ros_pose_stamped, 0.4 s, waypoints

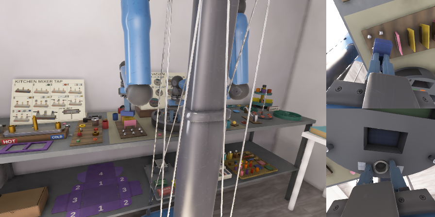R 259 -57 82, 0 -1 -100, -13 -99 1, 38. L 303 218 154, 0 0 -100, 91 -42 0, 9. Base. Camera -620 335 422, 91 -32 -28, -32 -95 4
right_pose: {position: {x: 0.2587, y: -0.0568, z: 0.0822}, orientation: {x: 0.998, y: -0.063, z: 0.000, w: 0.004}}
right_gripper: {position: 0.0378}
left_pose: {position: {x: 0.3028, y: 0.2180, z: 0.1545}, orientation: {x: 0.843, y: 0.538, z: -0.002, w: 0.000}}
left_gripper: {position: 0.0093}
base: {forward: 0.0000, left: 0.0000, turn_left: 0.000}

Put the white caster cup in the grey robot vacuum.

right_pose: {position: {x: 0.2590, y: -0.0566, z: 0.0900}, orientation: {x: 0.999, y: -0.054, z: 0.000, w: 0.003}}
right_gripper: {position: 0.0677}
left_pose: {position: {x: 0.3028, y: 0.2180, z: 0.1550}, orientation: {x: 0.843, y: 0.538, z: -0.002, w: 0.000}}
left_gripper: {position: 0.0000}
base: {forward: 0.0001, left: 0.0000, turn_left: 0.000}
